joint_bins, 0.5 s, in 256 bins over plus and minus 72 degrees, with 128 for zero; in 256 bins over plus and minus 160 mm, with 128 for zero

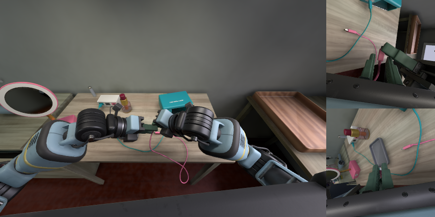R joints 63 21 -49 131 -147 87 95, 446 -2 161, 51 52 -68, -18 -71 -68, 7. L joints 69 39 -54 129 -117 61 71, 421 17 159, 25 -75 -61, -17 -66 73, 24. Torso joints 427. Base. Head -5 47. Camera 183 -7 535, 68 -6 -73, -9 -100 0

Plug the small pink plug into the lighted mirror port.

128 128 128 128 128 128 128 0 128 128 128 128 128 128 128 0 128 128 128 128 128 128
